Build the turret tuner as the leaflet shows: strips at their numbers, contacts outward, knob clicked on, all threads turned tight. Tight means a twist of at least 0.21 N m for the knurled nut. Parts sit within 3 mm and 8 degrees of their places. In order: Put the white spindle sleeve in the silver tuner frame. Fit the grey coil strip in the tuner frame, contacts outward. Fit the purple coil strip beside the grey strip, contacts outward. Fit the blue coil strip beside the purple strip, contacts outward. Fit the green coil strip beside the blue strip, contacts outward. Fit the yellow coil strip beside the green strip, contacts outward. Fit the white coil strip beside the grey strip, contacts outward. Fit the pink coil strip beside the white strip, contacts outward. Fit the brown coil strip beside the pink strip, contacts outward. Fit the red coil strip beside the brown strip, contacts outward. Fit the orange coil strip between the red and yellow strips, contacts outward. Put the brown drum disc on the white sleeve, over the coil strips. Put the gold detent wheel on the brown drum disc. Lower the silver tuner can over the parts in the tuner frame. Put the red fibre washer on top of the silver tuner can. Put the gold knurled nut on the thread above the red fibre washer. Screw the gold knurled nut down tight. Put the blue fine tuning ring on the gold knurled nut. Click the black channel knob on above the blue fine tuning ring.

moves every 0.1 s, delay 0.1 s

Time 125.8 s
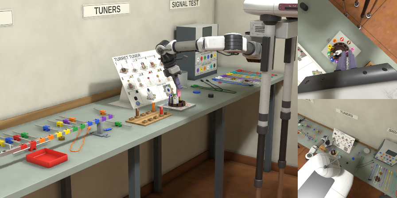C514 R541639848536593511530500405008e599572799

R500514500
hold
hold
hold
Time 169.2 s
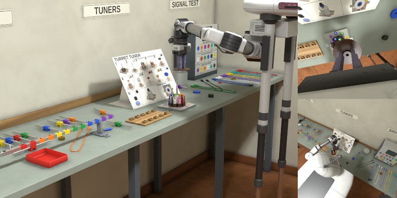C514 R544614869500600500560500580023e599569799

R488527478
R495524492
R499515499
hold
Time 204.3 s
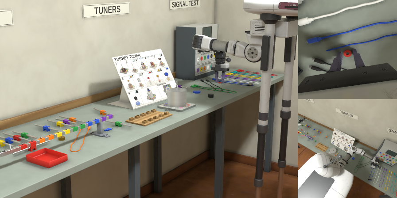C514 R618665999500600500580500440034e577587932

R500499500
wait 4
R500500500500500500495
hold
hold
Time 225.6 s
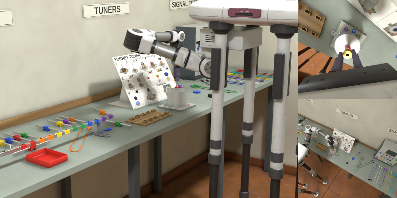C514 R538629858500600500489500599026e485565785

R500508501
R500508500
R500508500
R500508500
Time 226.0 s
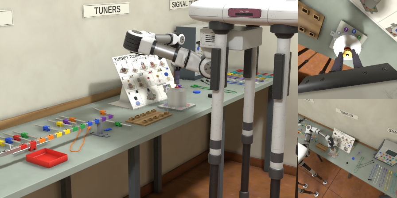C514 R538632859500600500489500599026e485566786

R500507500
R500506500
hold
hold
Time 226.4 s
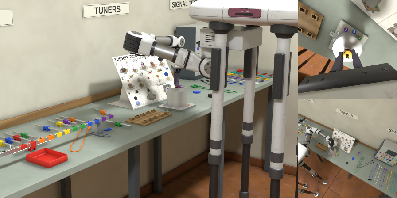C514 R537635859500600500489500599025e485567786

hold
R500500500500509500504
R500500500500520500500
R500500500500535500500
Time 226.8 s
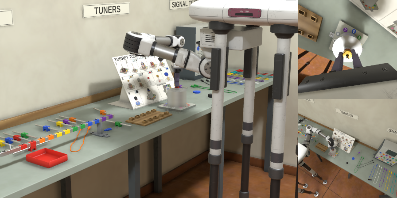C514 R537635859500600500498500600025e485568786

R500500499500548500500
R500500499500555500500e495518500
R500500499500557500500
R500500499500557500500
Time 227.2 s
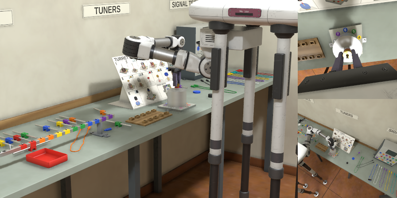C514 R538635859500600500562500578025e483573787

R500500498500554500500
R500500498500541500500
R499500498499528500500
R499500498499521500500
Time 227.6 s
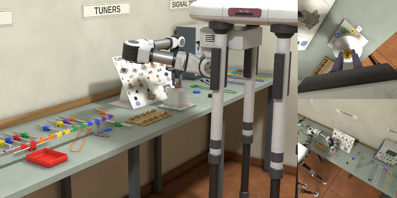C514 R538635859500600501598500522025e482578788

R499500498499519500500
R499500498499518500500
R499500498499521500500
R498500498499534500500
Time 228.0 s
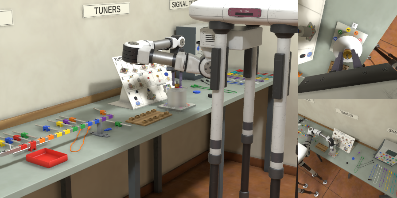C514 R538635859500600500600500493025e482579788

R498500498499547500500
R498500498499554500500e499514502
R498500498500554500500
R497500498500542501500
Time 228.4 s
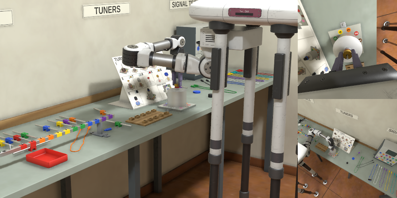C514 R538635859500600500573500432025e482583789

R497500498499528501500
R497500498499520501500
R497500498500518501500
R497500499500518501500
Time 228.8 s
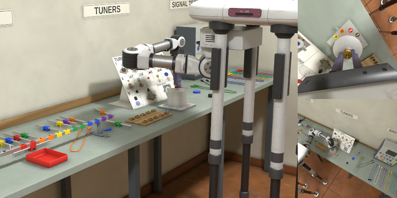C514 R538635859501600500539500408025e482586789

R497500499499521501500
R497500499500534501500
R496500499500547501500
R496500499500554501500
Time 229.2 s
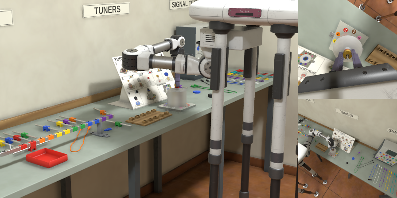C514 R538635859501600500498500400025e482588789

R497500499500554501500e499500498
R497500500500541501500e500489498
R497500500500527501500
R497500500500520501500
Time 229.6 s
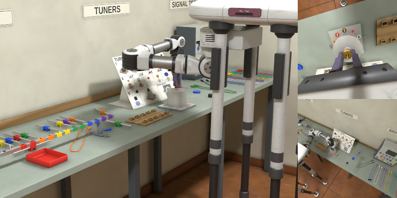C514 R538635858501600500436500423025e482588789

R497500500500519501500
R497500500500518501500
R497500501501521501500
R497500501501534501500
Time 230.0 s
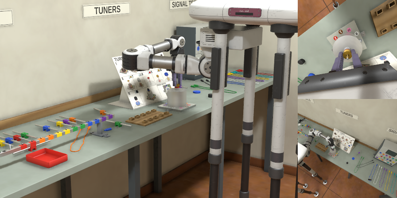C514 R538635858501600500417500444025e482588789

R497500501500547501500
R497500501500554501500
R498500501501553500510
R498500501501537500500
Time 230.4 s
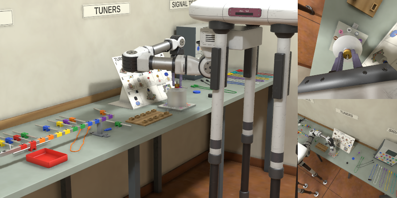C514 R538635858500600499400500508025e482590790

R498500501500518501500
R499500501500506501500
hold
hold
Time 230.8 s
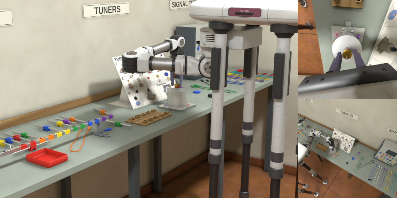C514 R538635859500600500406500534035e482591790

hold
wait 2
R500500500500491500500
R500500500500480500500
R499500500500464500500
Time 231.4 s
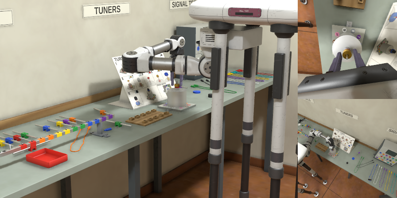C514 R538635859500600500403500525035e482591790

R499500500500451500500
R500500500500444500500
R501500500500443500500e500494499
R500500500500443500500
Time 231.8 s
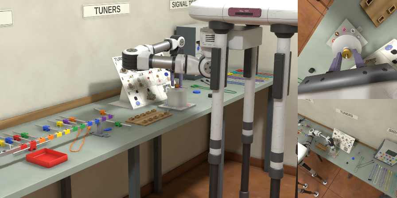C514 R538635859500600500410500456035e482587789

R500500500500442500500
R500500500500442500500
R500500500500442500500
R500500500500443500500
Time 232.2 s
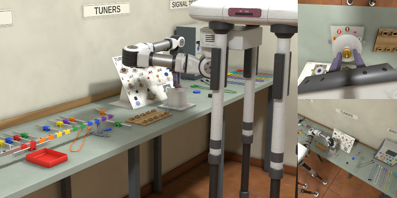C514 R538635859500600500472500404035e482584788

R500500500500443500500e501492499
R500500500500442500500
R500500500500442500500
R500500500500443500500
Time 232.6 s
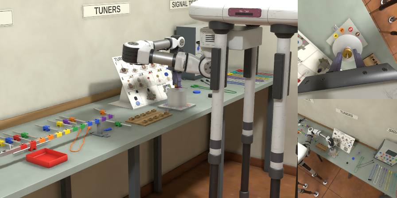C514 R538635859500600499553499415035e482580788

R500500500500443500500
R500500500500442500500
R500499500500442501500e502487498
R500499500500442501500
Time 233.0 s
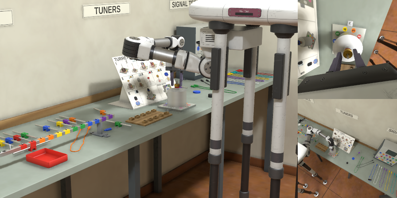C514 R538635859500600500598500483035e483573787

R500500500500443500500
R500500500500443500500
R500500500500442500500
R501500500500442500500e504485498
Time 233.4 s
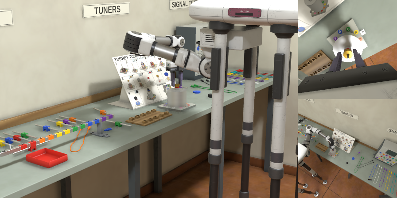C514 R537635859500600500579500561035e485567786

R500500500500443500500e501497499
R500500500500443500500e499504500
R500500500500446501487
R500500500500463501500
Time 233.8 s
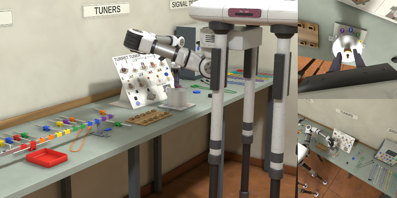C514 R538635859500600500508500600035e485565786

R500500500500482500500e501497500
R500500500500494499500
R500500500500498500500
hold
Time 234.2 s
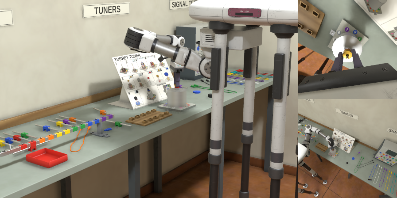C514 R538635859500600500482500598027e486563786

hold
R500500500500500500494
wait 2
R500500500500509500500
R500500500500520500500
R500500500500536500500
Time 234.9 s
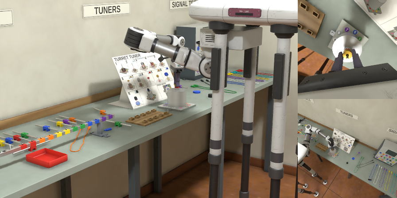C514 R538635859500600500486500599027e486563786

R500500500500549500500
R500500499500556500500
R500500499500555500500
R500500499500542500500
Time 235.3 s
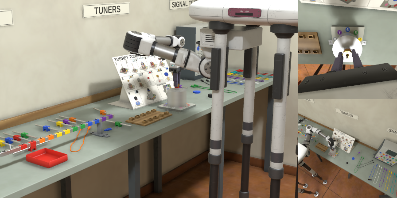C514 R538635859500600500548500588027e485568787

R500500499500528500500e497511500
R500500499500521500500
R499500498499519500500
R499500498499518500500
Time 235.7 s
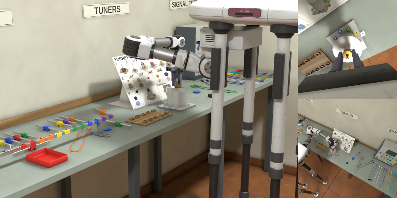C514 R538635859500600500584500555027e483572787

R499500498500521500500
R499500498500534500500
R499500498499548500500
R499500498499556500500
